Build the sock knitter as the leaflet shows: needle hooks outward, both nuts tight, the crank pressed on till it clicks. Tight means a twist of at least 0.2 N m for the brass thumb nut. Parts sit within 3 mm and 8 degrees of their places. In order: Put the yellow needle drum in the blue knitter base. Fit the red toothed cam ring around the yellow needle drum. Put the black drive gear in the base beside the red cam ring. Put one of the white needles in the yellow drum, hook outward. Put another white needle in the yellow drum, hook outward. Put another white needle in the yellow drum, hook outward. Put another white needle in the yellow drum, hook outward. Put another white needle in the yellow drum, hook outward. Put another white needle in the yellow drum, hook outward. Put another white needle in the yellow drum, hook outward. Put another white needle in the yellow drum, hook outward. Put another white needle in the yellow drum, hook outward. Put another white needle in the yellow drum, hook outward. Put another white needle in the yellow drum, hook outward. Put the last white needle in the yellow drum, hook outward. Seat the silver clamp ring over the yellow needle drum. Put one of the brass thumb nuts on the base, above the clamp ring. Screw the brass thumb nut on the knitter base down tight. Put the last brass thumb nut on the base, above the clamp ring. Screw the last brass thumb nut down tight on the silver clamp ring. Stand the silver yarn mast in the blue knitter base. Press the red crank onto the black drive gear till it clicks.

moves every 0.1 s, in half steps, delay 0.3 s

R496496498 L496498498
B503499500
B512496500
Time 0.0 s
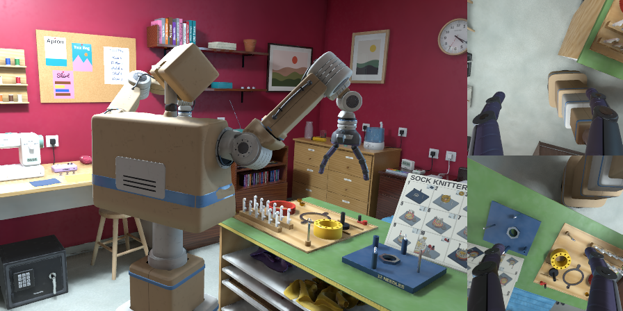C511 R594571556500600500414500551126t500426646i500574647e565493508 L449577673500600500586500449126t500575646i500426647e406505640

B521492501
R504502504 B525490501
B524490501
B519493501
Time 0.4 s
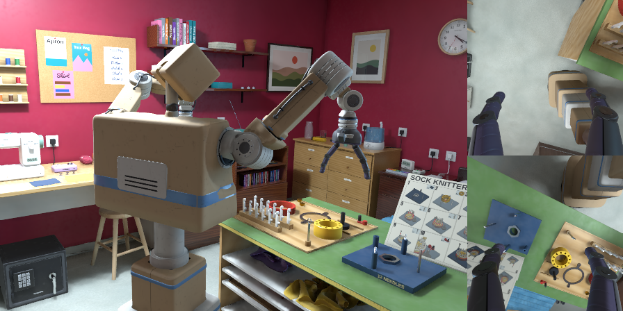C511 R598571560500600500414500551126t500426646i500574647e569493512 L452577676500600500586500450126t500575646i500426647e410505643

hold
hold
hold
hold
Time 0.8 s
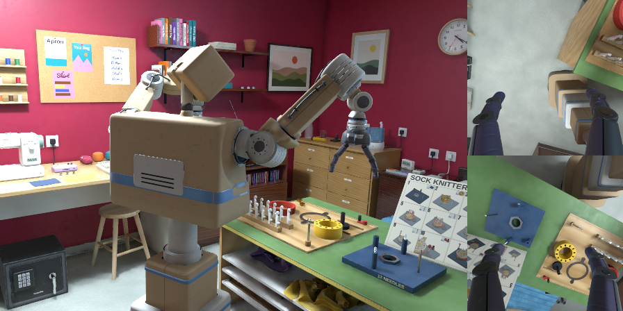C511 R605572566499600500414500551126t500426646i500574647e575493516 L459578681499600500586500450126t500575646i500426647e415505648

hold
hold
hold
hold
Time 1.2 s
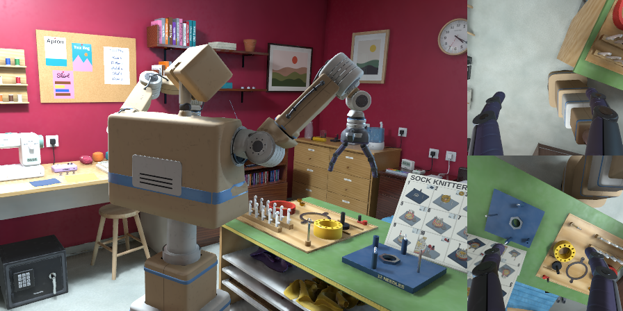C511 R604571565500600500414500550126t500426646i500574647e576493517 L458577681500600500586500450126t500575646i500426647e416505648

hold
hold
R498496499 L498498499
R496486498e498488508 L496488498e507492499
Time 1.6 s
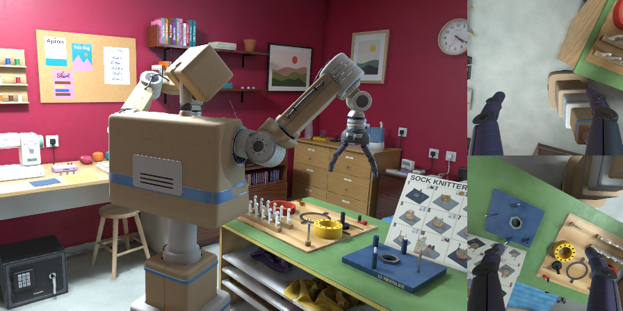C511 R605571565500600500414500551126t500426646i500574647e576493517 L458577681500600500586500450126t500575646i500426647e416505648

R496470498e496470507 L496472498e505476498
R496456498e494456508 L497456496e506462496
R496448498e491452509 L497448496e509458496
R496446498e491452509 L496448498e512458495
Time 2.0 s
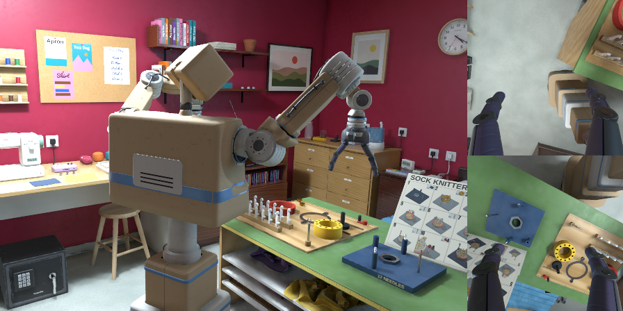C511 R605568565500600500414500551126t500426646i500574647e575489517 L459574681500600500586500450126t500575646i500426647e416502648

R498456499e496458509 L496458498e510462498
R498462499e500462509 L498464499e506466501
R498472499e504464506 L498472499e504470506
R496488498
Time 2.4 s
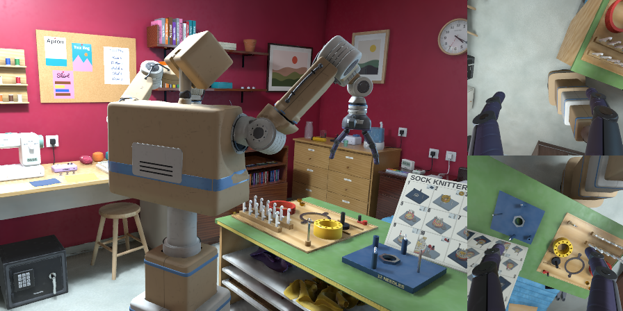C511 R605558565500600500414500551126t500426646i500574647e573479518 L458564681500600500586500450126t500575646i500426647e416492647

hold
hold
hold
hold
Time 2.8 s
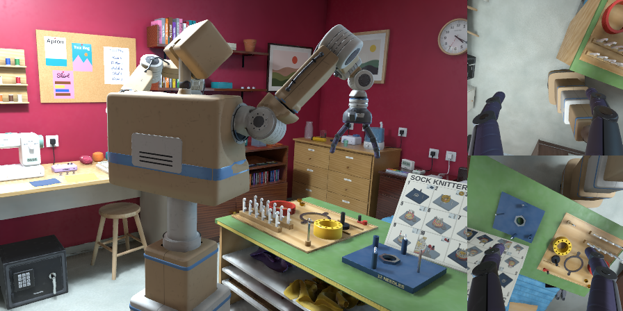C511 R605555565500600500414500550126t500426646i500574647e573474518 L459561681500600500586500450126t500575646i500426647e416489647

hold
R497496496502500501500
R499494493504500502500
R500494487507500504500
R503494481513500506500
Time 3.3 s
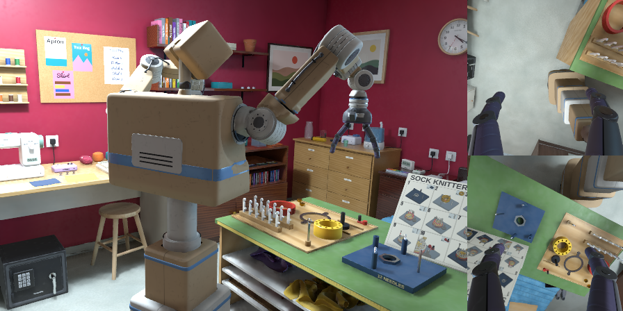C511 R605554565499600500414499550126t500426646i500574647e573474517 L459561681500600500586500450126t500575646i500426647e416488647

R504494475516500508500
R502496474519500512500e509516451
R497498474524498514500e509524442
R492502476529494514500e513536433
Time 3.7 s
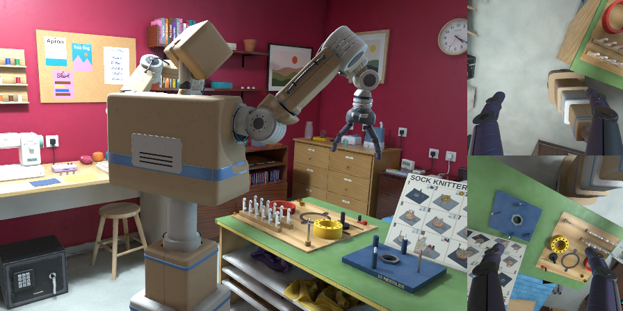C511 R606554562495599509414491550126t500426646i500574647e575477509 L459561681500600500586500450126t500575646i500426647e416488647

R487508482532492516500e517548430
R479510492537488521500
R470514503539482520500
R460514518544478520500
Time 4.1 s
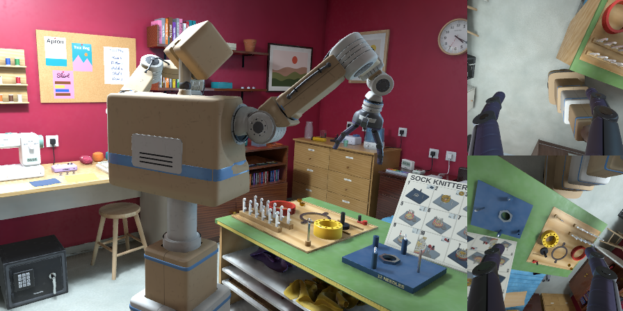C511 R604555558483594529414471543126t500426646i500574647e578485493 L459561681500600500586500450126t500575646i500426647e416488647

R447510534548472520500
R438508547548468520500
R439514555545472522500
R446528558532484529500e535604520
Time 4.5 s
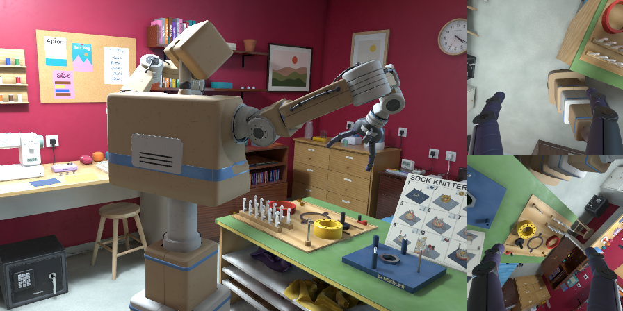C511 R596558562462576553416448514126t500426646i500574647e583503480 L459561681500600500586500450126t500575646i500426647e416489647

R453542564514494534500e538604544
R451556572498496535500e538590563
R451564572484498532500e531570580
R444566572473498527500e528556592
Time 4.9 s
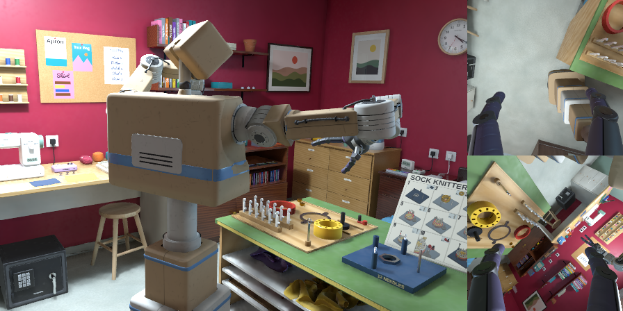C511 R584564576441551562429431489126t500426646i500574647e590525484 L459561681500600500586500450126t500575646i500426647e416489647

R438566570466494519500e522534603
R437562564462490508500e518510612
R444556555462490496500e513496614
R456548543462492486500e502478604
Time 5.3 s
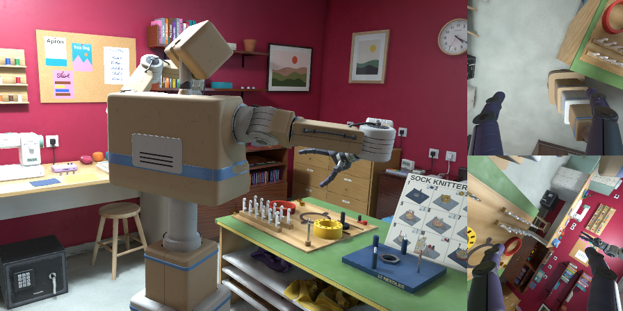C511 R572579592428547551445416500126t500426646i500574647e597537503 L459561681500600500586500450126t500575646i500426647e416489647

R470544534461492476500e497462608
R492536525461494467500e488446604
R512526517463498462500e483434592
R532514512470502458500e471432580
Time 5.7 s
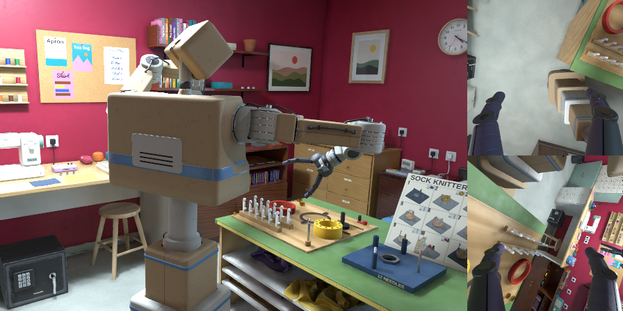C511 R563591602430565530438424520126t500426646i500574647e598533526 L459561681500600500586500450126t500575646i500426647e416488647

R547502508474504454500e471432568
R557490506477506453500e465432561
R564480503482510455500e464438549
R566472502486510457500e464442540
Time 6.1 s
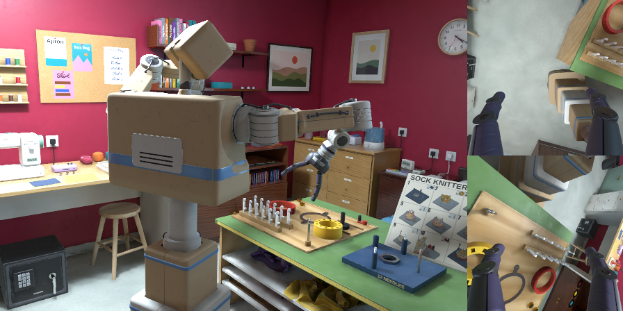C511 R570596604453588511419453536126t500426646i500574647e593519543 L459561681500600500586500450126t500575646i500426647e416488647

R561466499488510461500e465450534
R555462498492510467500e469456527
R544466497496508473500e474468521
R535472497497506479500e478476518
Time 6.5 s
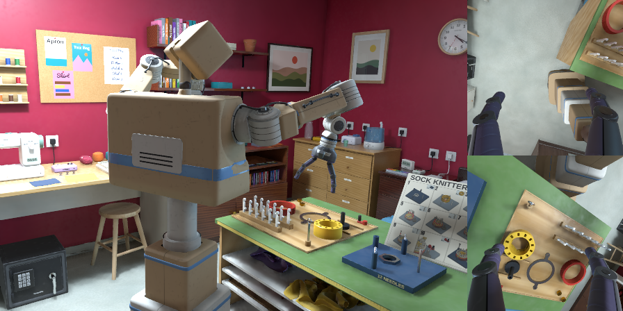C511 R586591605483599503413484546126t500426646i500574647e586506550 L459561681500600500586500450126t500575646i500426647e416488647

R520482496497504487500
R508490497499502493500
hold
hold
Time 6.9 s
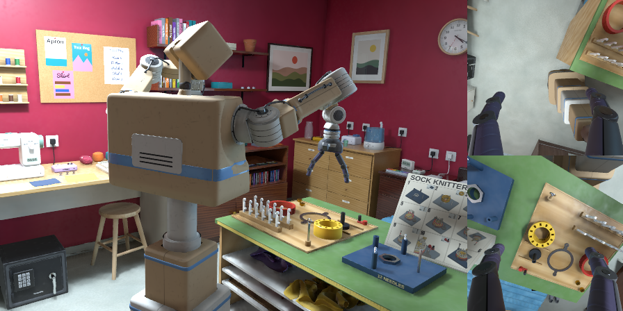C511 R595585605499600500414499551126t500426646i500574647e582500552 L458561681500600500586500450126t500575646i500426647e416488647

hold
hold
R496496496
R496494496
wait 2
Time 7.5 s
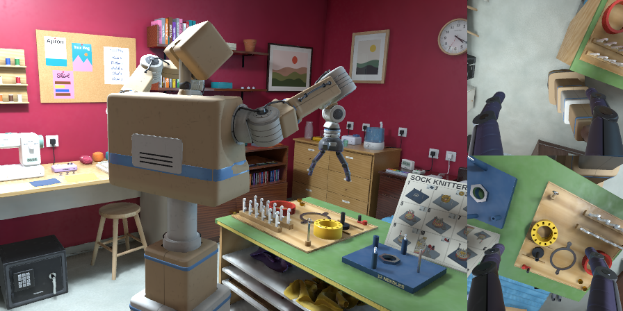C511 R595585605500600500414500551126t500426646i500574647e582499552 L459561681500600500586500450126t500575646i500426647e416488647

R496498498
hold
Rt500499499i500501499
Rt500492496i500508496
Rt500482489i500518490
Rt500476483i500525485
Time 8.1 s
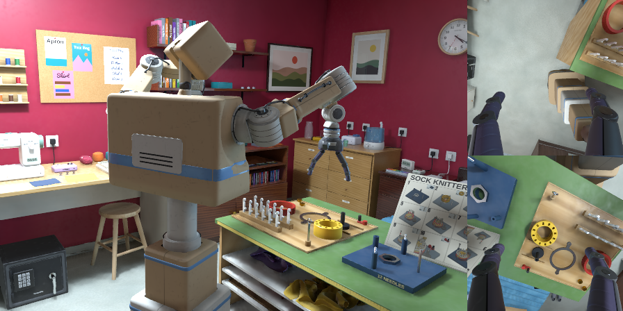C511 R595584605500600500414500551126t500426646i500574647e582499552 L459561681500600500586500450126t500575646i500426647e416488647

Rt500479484i500522485
Rt500489490
hold
hold
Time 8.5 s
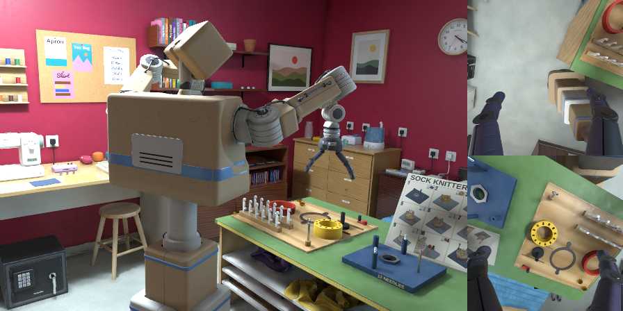C511 R595584605500600500414500551126t500402631i500596634e582499552 L459561681500600500586500450126t500575646i500426647e416488647

hold
R502522501500506500500t500511509i500488508
R505552507498512499500t500512510i500487509
R510580512498518499500t500511509i500487508
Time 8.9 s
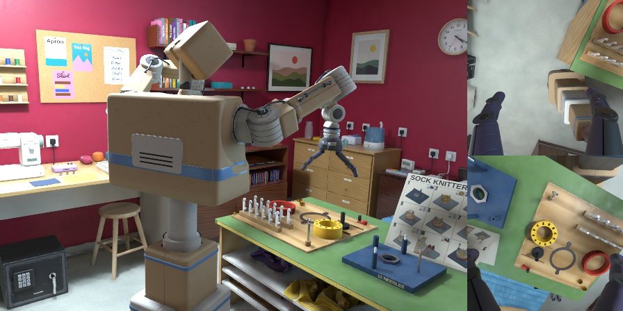C511 R595584605500600500414500551126t500399627i500602629e582499552 L459561681500600500586500450126t500575646i500426647e416488647

R513600515500522500500t500513509i500490506
R512612517503524499500t500512509i500489507e504600536
R512610517501524498500t500512508i500487508
R512606513501524498500t500504502i500490505
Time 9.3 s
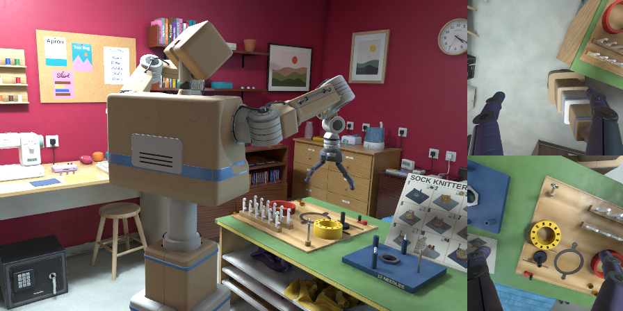C511 R597601607499600499421500561126t500412638i500588638e583511558 L459561681500600500586500450126t500575646i500426647e416489647

R511590514503520499500t500503501i500496502
R508568511503516499500t500504501i500492503
R504544506501510498500t500516505i500476507
R500522500t500505502i500492503
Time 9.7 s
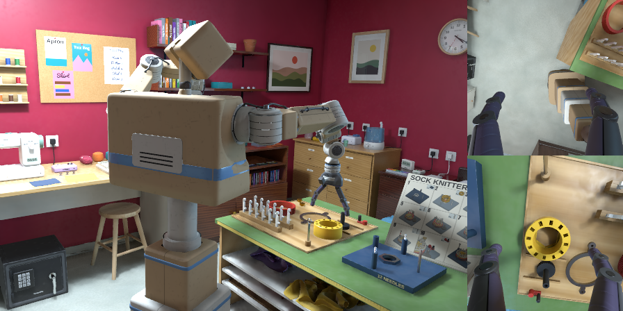C511 R600624611499600499432500574126t500422644i500576645e580530566 L459561681500600500586500450126t500575646i500426647e416488647

R498504499501502498500t500496499i500505499
hold
R497496496
hold
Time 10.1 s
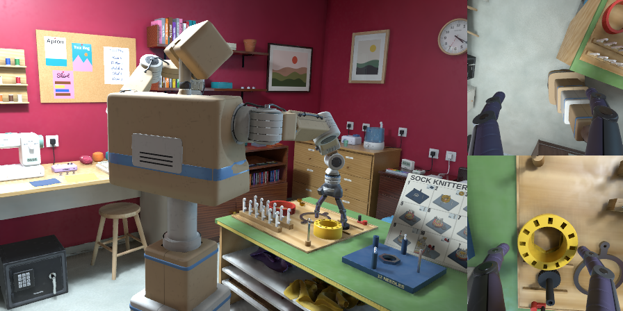C511 R601631612500600499436501577115t500432648i500563649e577536569 L459561681500600500586500450126t500575646i500426647e416488647

hold
R496496494
hold
hold
hold
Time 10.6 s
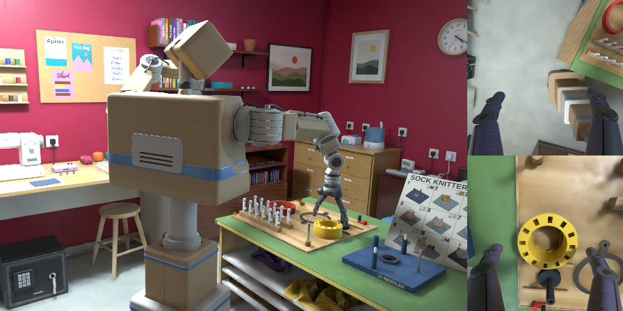C511 R601631612500600499436501577126t500423645i500575646e577536568 L459561681500600500586500450126t500575646i500426647e416488647

R495512497t500507501i500495501
R494526499503500499500
R492530498i500495500
R494524499t500504500i500496500
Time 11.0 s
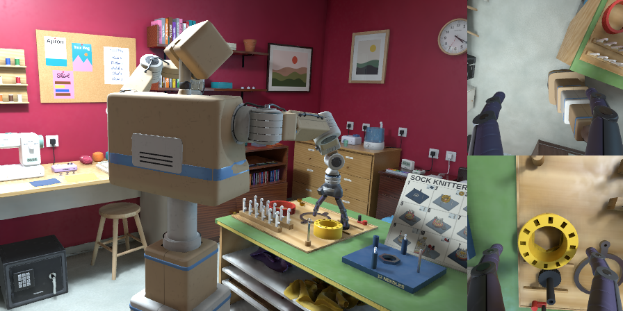C511 R601632612500600499436501577126t500425645i500574646e577537569 L458561681500600500586500450126t500575646i500426647e416488647

R495512497t500503500i500496500
Rt500503500i500496500
Rt500503500i500496500
Rt500503500i500496500
